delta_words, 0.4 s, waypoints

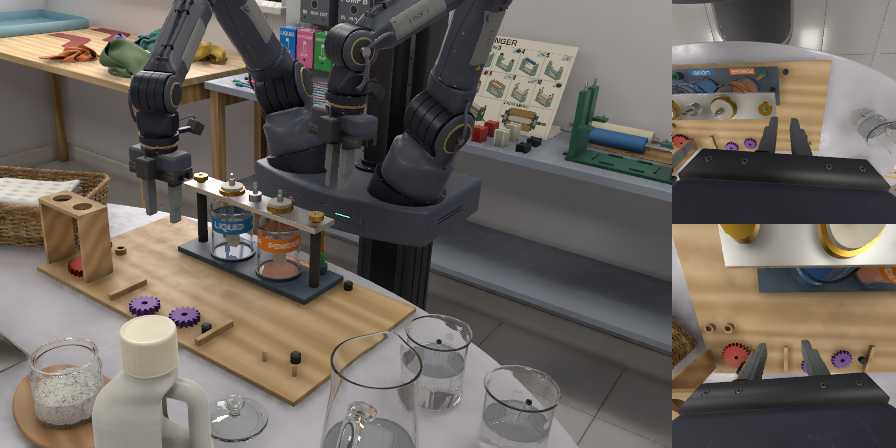R -295 518 1188, 0 100 1, 85 0 -53, 49. L 22 416 1118, -5 100 -4, 73 1 -68, 17. Base. Camera 1385, 2 41 91, 100 -5 0

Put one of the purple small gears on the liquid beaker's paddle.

R left 10 down 60 near 90 tipaway 0 open 14 L right 14 up 2 near 10 tipaway 3 ccw 6 tipright 3 B500500500
